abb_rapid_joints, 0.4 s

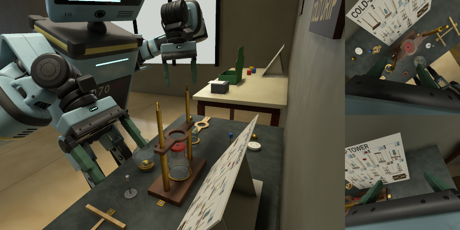R joints 61 61 -22 131 -128 91 45, 501 -336 302, 65 1 -76, 1 -100 0, 110. L joints 130 19 -84 101 -79 90 31, 457 7 372, 12 -13 -98, -79 -61 -1, 79. Torso joints 424. Base. Camera 760 -548 519, -49 78 -39, 86 50 -7
T_ROB_R: MoveAbsJ [61.3,61.4,-21.7,131.3,-127.7,91.0,45.1], vmax, fine, tool0;
T_ROB_R: g_MoveTo 110.0;
T_ROB_L: MoveAbsJ [129.9,19.3,-83.6,101.0,-79.5,89.7,30.9], vmax, fine, tool0;
T_ROB_L: g_MoveTo 78.6;
Set_torso [423.6];
Set_base [0.0,0.0,0.0];

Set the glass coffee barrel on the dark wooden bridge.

T_ROB_R: MoveAbsJ [61.0,61.5,-21.7,131.3,-127.9,90.9,45.1], vmax, fine, tool0;
T_ROB_L: MoveAbsJ [125.1,36.1,-85.6,121.2,-88.7,80.4,38.1], vmax, fine, tool0;
Set_torso [424.5];
Set_base [-0.1,0.0,0.0];
